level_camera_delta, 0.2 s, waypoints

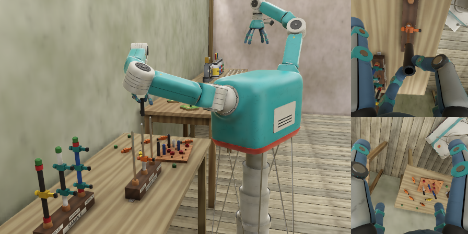R 476 113 1959, 0 100 0, -70 0 -71, 126, tips 0 -73 123, 72 0 123, 0 72 123, -72 0 123. L -155 321 1392, 0 100 1, 83 0 56, 12, tips 0 13 122, 80 0 120, 0 -13 122, -81 0 120. Base. Camera 728, -1 28 96, 100 2 0

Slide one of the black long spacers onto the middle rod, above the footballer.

R499500501500500500500 L496500488500500500488t500492496i504500497m500511494r495500497 B500500499
